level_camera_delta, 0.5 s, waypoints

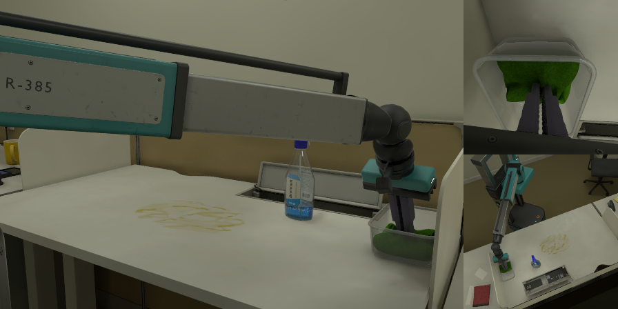R 370 327 877, 31 88 35, -75 0 67, 5. Camera 372, 0 18 98, 100 0 0

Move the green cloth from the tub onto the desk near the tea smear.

R500308500500500500499
